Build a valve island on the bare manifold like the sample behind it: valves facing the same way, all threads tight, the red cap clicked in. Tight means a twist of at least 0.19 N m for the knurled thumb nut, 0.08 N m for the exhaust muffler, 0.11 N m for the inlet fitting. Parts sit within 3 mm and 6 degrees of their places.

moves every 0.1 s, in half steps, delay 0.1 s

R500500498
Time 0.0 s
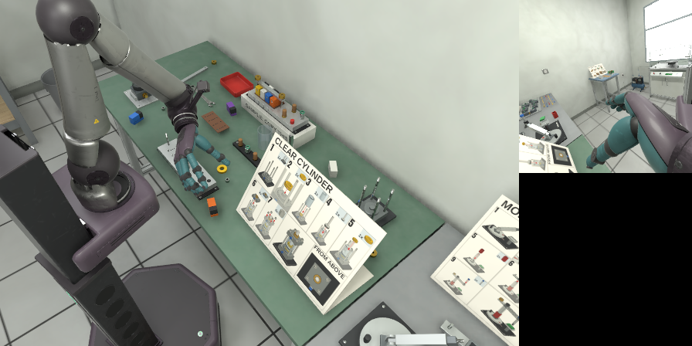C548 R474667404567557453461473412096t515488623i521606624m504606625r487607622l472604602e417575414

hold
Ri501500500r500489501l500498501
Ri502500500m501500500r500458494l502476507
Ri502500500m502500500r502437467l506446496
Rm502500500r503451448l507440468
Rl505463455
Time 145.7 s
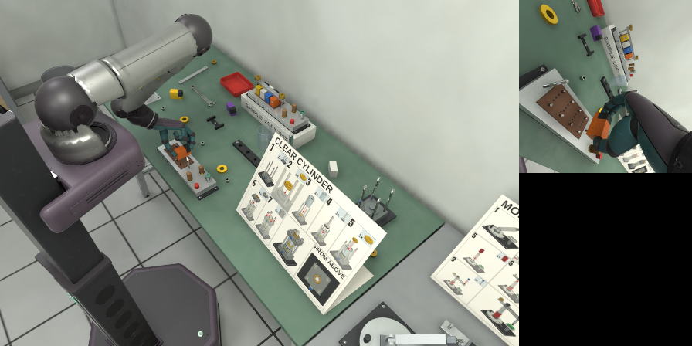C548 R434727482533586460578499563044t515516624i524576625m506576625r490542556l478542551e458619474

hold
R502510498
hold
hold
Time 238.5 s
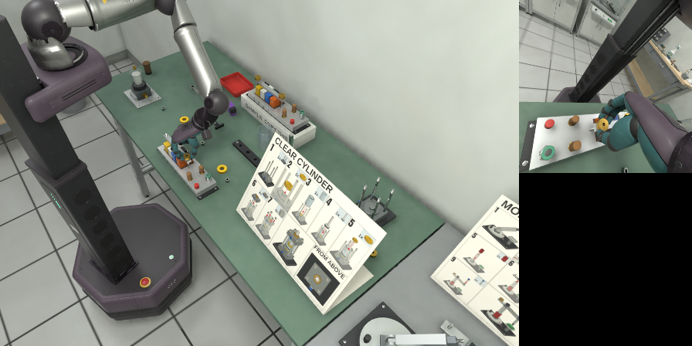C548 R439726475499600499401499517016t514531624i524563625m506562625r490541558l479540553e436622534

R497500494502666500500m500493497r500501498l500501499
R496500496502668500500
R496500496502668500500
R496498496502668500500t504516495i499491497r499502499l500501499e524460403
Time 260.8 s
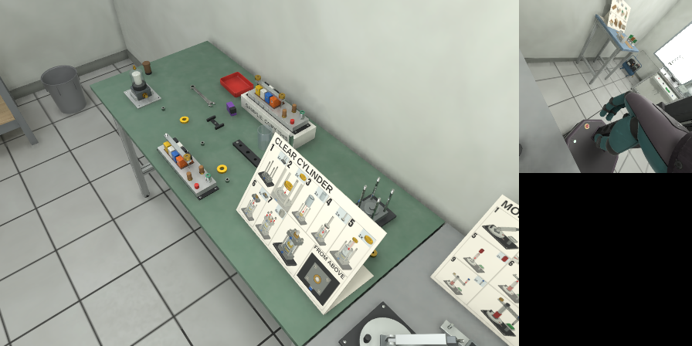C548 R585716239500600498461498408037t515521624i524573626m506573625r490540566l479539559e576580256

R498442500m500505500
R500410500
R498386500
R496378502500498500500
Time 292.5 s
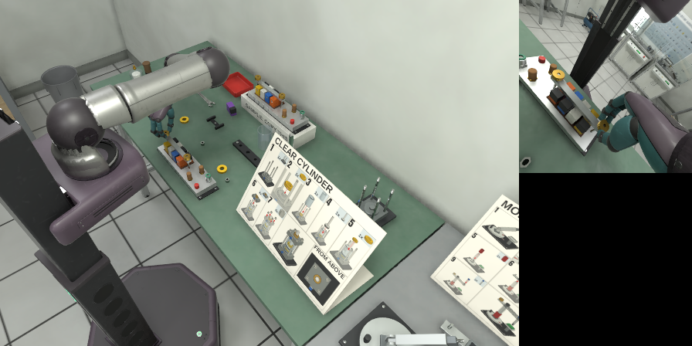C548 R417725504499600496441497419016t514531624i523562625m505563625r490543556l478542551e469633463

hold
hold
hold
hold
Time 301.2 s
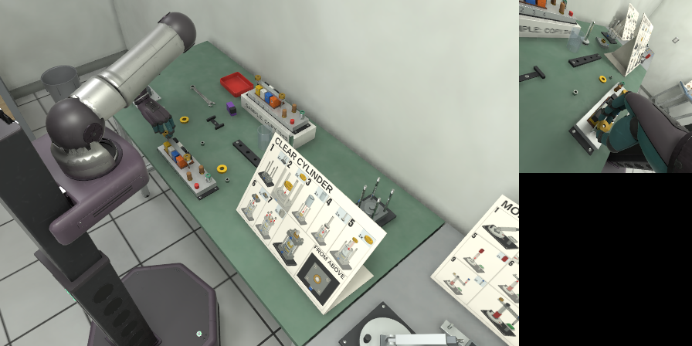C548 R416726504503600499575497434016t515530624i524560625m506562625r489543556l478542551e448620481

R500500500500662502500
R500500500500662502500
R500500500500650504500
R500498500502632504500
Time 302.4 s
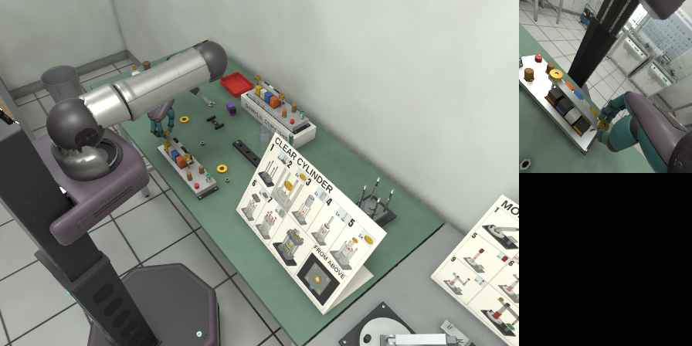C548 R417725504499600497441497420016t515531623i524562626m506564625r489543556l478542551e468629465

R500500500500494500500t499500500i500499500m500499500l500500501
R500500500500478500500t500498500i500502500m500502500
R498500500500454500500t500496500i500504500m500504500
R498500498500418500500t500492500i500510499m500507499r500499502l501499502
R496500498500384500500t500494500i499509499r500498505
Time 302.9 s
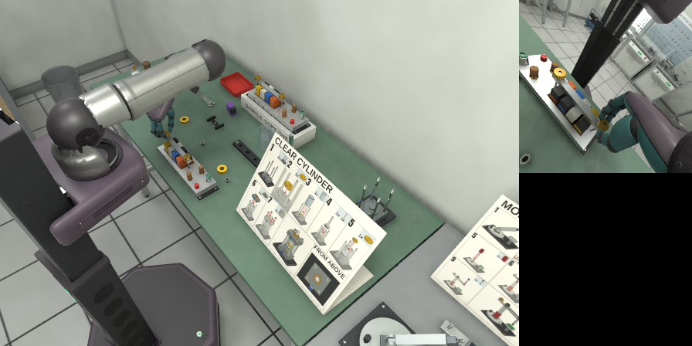C548 R417726504499600497452497412023t515528624i524565626m506567625r489543556l477542551e464629469

R496498498500360500500i499505500m500503500r500499503l501498505
R496498498500348500500r500498505l500499504
R498496498500344500500i500499500r500500504l500500503
R498496496500344498500t500499501l501500502
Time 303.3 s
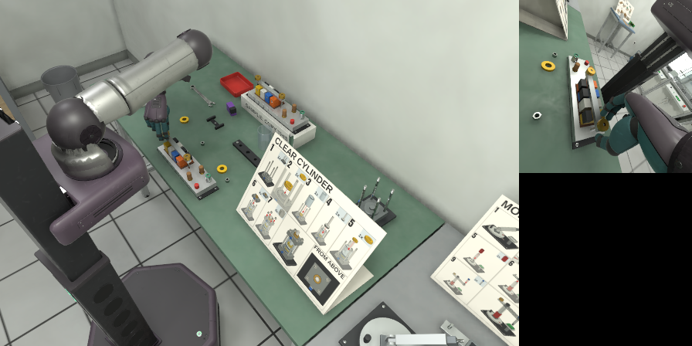C548 R416726504500600498511498401034t515523624i523572625m506572625r490541561l478540556e456627476

R500498496500342498500r500500502l501500502e449456528
R498498496500342498500r500500502
R498498496500342498500l500500501
R499496494500342498500r500499501e485442496
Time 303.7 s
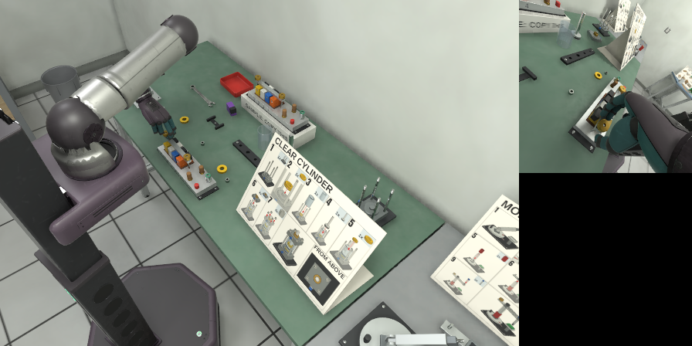C548 R416726504502600499587498451034t515522625i523571625m506572625r490541565l478540558e446617481

R499496494500342498500
R499496492500342498500r500499501l501499501
R497498492500342500500e518436466
R497498490498344500500e533436454
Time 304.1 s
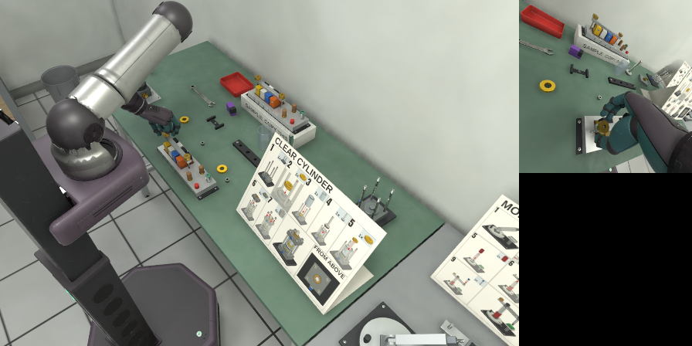C548 R416726504503600501597497522034t515522625i523571625m506572625r490540566l478540559e446610480

R499498490498344500500e550440440
R499498490500344500500e562444427
R499498490500342502500e573454412
R499498490500342502500e587468398
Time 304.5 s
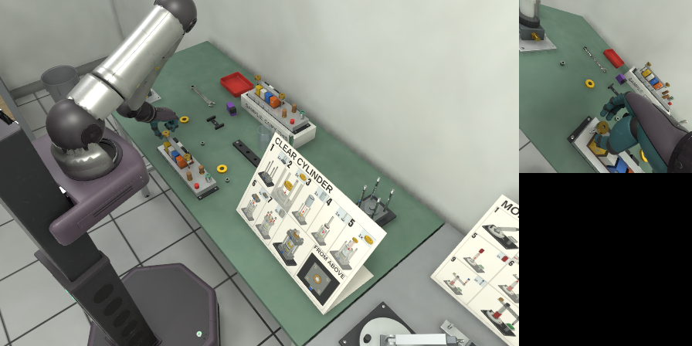C548 R416726505502600502549497587034t515522625i523571625m506572625r490540566l479539560e452601472

R503498490500342500500e602494384
R507500487500342500500
R511502487500346500500
R519502490500350498500e623622370
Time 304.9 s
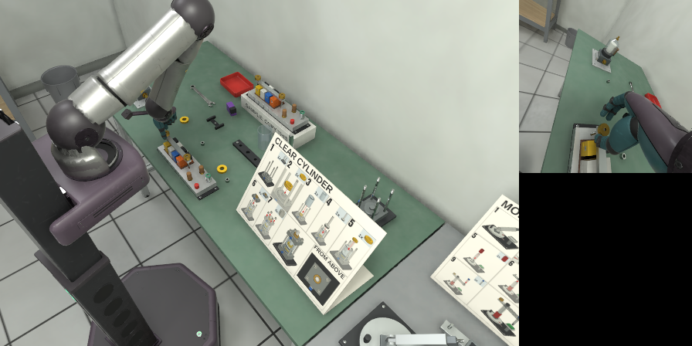C548 R414725505498600502467497594034t515522625i523571625m506572625r490540566l479539560e465598457

R524500495502352498500
R520496502502350500500
R514496502500348502500
R508496503500346502500
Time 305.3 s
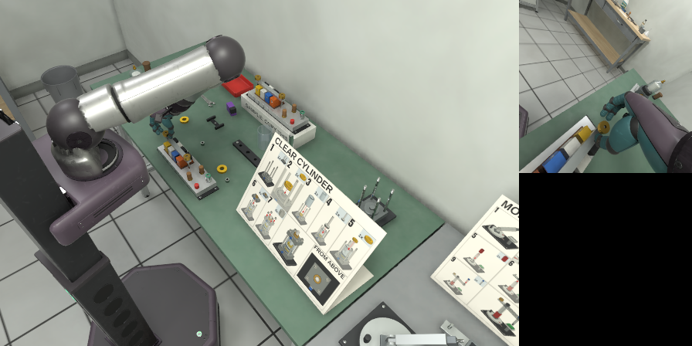C548 R416726503499600500409499541034t515523625i523571625m506572625r490540566l479539560e481616441

R504496502498344502500
R500496502496344502500
R498496502496344502500
R496496502496344500500
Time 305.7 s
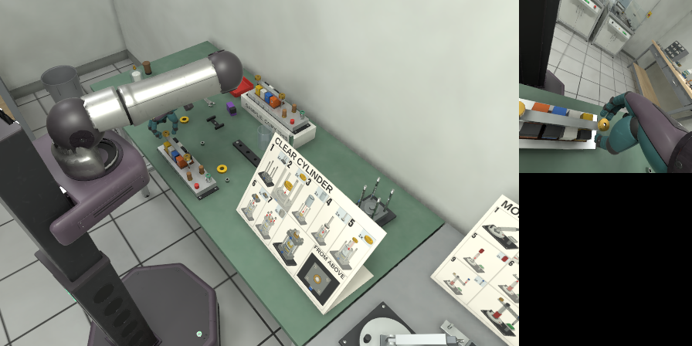C548 R417726504499600500413499451034t515522625i523571625m506572625r490540566l479539560e474628457

R496496502496362500500e413506604
R496496502496386500500
R498496500496424500500
R500496498498458500500
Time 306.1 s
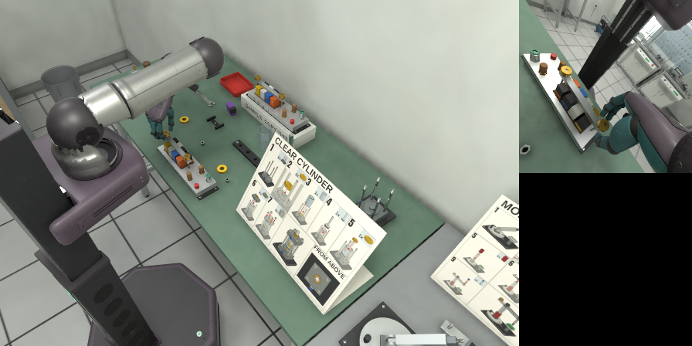C548 R416726504499600498467498406034t515522625i523571625m506572625r490540566l479539560e462628471

R500498498
hold
hold
hold
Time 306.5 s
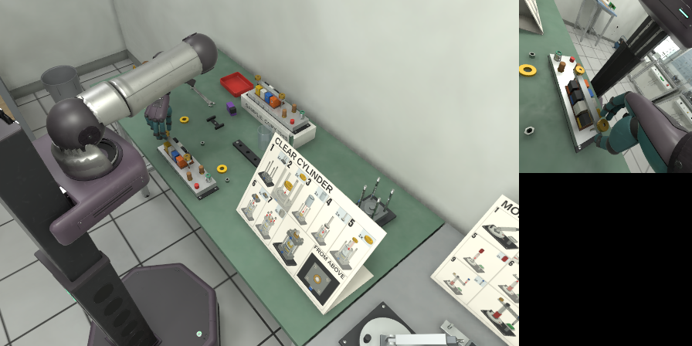C548 R416726504499600497478497402034t515522625i523571625m506572625r490540566l479539560e461628472

R500498498500502500500t500510500i500491500m500491500
R500498498500504500500t500504499i500499500m500499500
R500498498500506500500t501510498i500496500m500496499r500500498l500500498
Rt500504500i500495500m500495500r501500500l501500500
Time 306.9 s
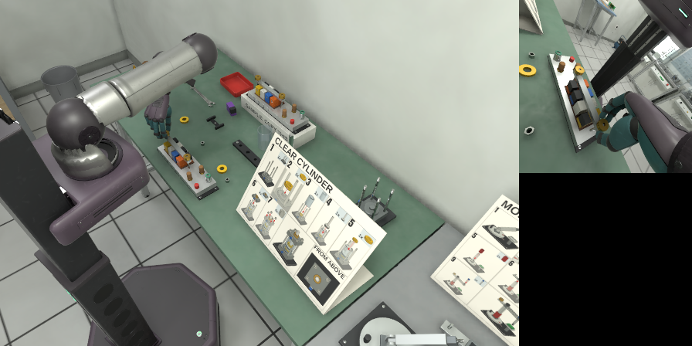C548 R416725504499600497477497403023t515529624i524568625m506568625r490540566l479539559e461628472

Rt500502500i500496500m500495500l500500501
R502500496500506500500t500496500i500501500m500496500r500500501l500500501
R502500498502522500500t500504499i499497499m500499499
R502500498502544500500t501511497i499494498m500496498r500500497l500500497
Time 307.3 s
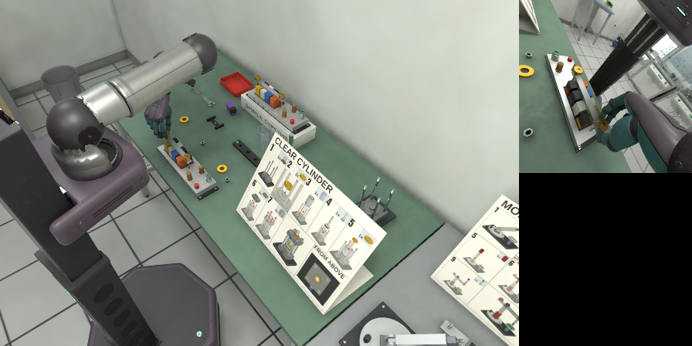C548 R416725504499600497475497403021t515529624i524566625m506564626r490540566l479539560e461628472

R502498496502582500500t501509498i499495499m500497498l501500497e552508446
R504498496500618500500t501509498i500495499m500495498r500500497
R504498496500646500500i499494499r500500497l501501497
R504498496500658500500t502511497i499494498m500495498
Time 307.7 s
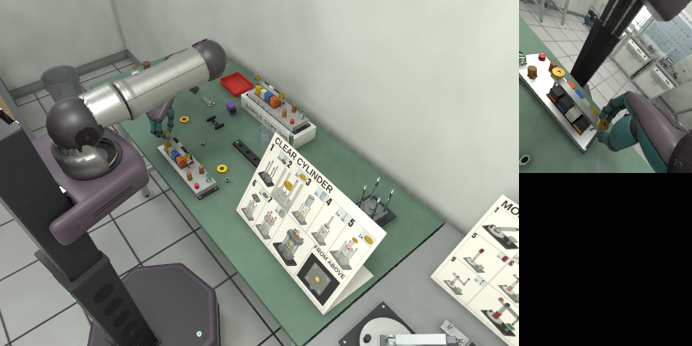C548 R417726504499600498429498430017t514531624i524564625m506564625r490540562l479539556e470629461

R502498496500664500500t503513496i499493498m500494498r500500497l500500498e578478371
R502498496500664502500t503514495m500493497r500500497l500500498
R501498494502664502500i499492498l500500498
R499498494502662502500t503514496r500501498l500501498
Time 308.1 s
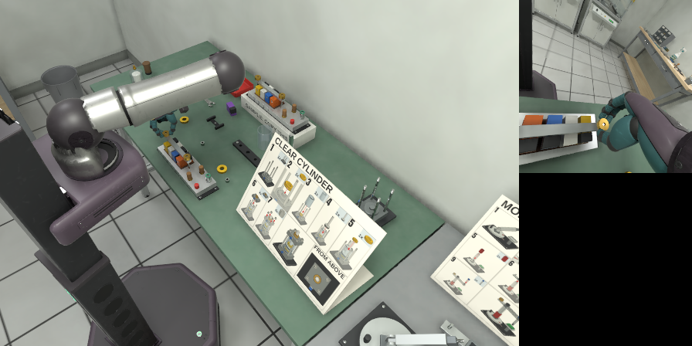C548 R417726504499600499400499498016t514532623i524564625m507564625r491540559l479540553e479626447

R497498494502658502500
R495498494502654504500
R496496496502654502500m499494498r499501499l500501499e391370608
R498496496504658500500t505516495i499494498
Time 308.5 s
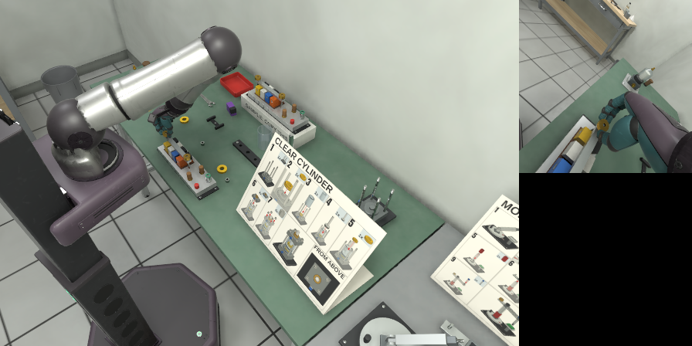C548 R416726504497600500439498580017t513530624i524561625m506562624r490541557l479541552e474604448

R500498498502664498500
R504498496501666494500i499497499m500497499r500501499
R504498496499664492500e398520614
R501500494497664492500
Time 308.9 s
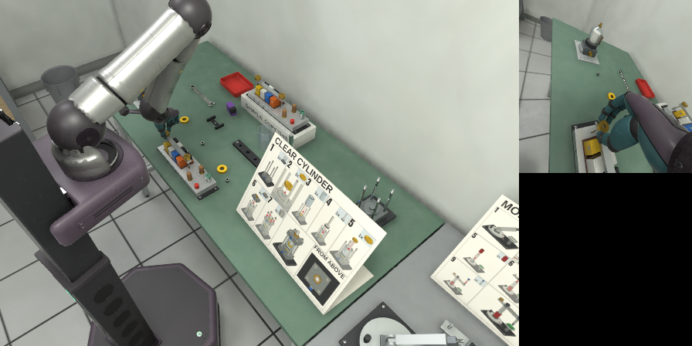C548 R416726504497600503522498597017t514529624i523561625m506561624r490542556l478541551e457599466

R499500494497664494500
R500500496497664494500
R498498496498664496500e456568555
R498498496498664496500
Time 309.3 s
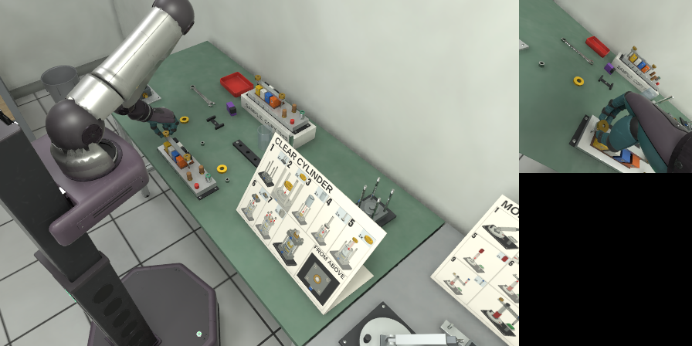C548 R416726504501600502589498546017t515529624i523562625m506561624r490542556l478541551e447607478

R498498498498666498500
R498500498498666500500
R498500498498666500500e519568504
R498498500498666500500
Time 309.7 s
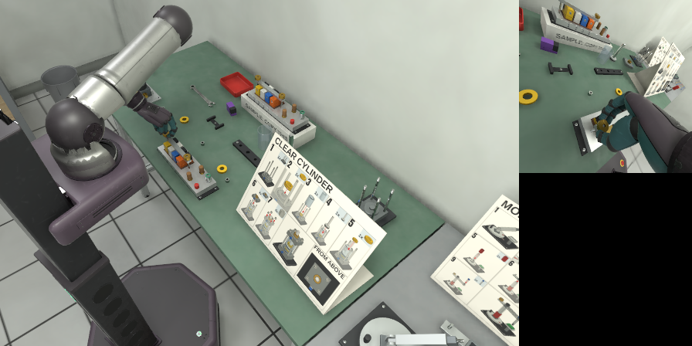C548 R416726504503600500592498460017t515530624i523562625m506562624r490542556l478541551e446617481

R500498500498666500500
R502498500498664502500
R502498500498652502500
R502498500500634502500
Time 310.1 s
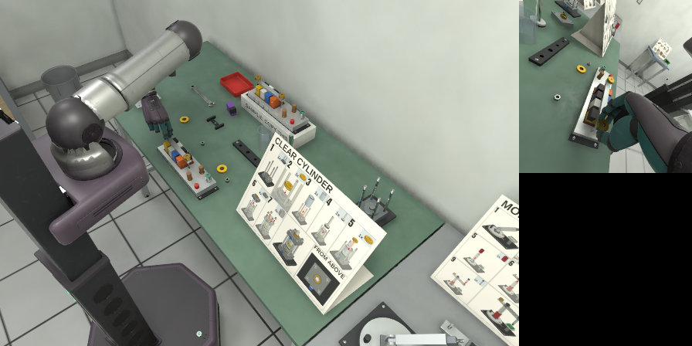C548 R416726504502600498529498404017t515531624i523563625m506563624r490542556l478541551e453625478

R502498500500616500500
R502498498500602500500
R502498498500586500500t505516495i499493498r500501499
R502498498500572502500
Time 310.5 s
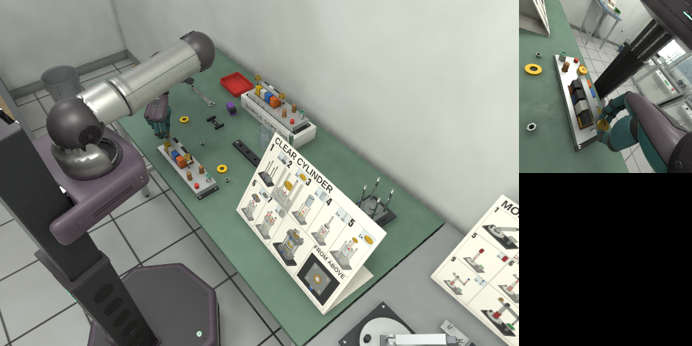C548 R416726504501600497473497404017t514531624i523563625m506563625r490542556l478541551e461628472

R502498498500550502500
R500498498500530502500
hold
Rt507516495i499494498m500494498
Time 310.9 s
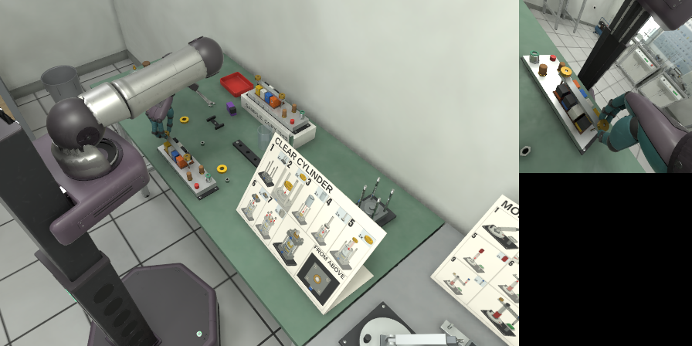C548 R417726504499600497453497412017t513531624i524563625m506564625r490543556l478541551e465629468

hold
hold
hold
hold
Rt508516495
